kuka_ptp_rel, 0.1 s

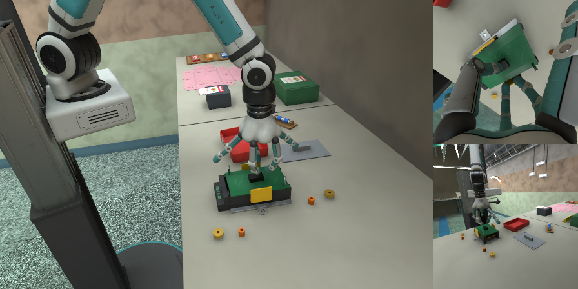R joints 43 34 113 0 32 66, 416 -326 110, 0 -1 -100, -31 -95 0, 33, tips 0 -25 146, 113 -36 129, 14 20 146, -15 20 147, -113 -36 129. Torso joints 796. Base. Camera 63 -825 555, 36 77 -52, 88 -47 -9

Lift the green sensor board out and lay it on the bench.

PTP_REL {A1 -0.01, A2 1.40, A3 0.05, A4 0.01, A5 -1.46, A6 0.00}
GRIP(33.5)
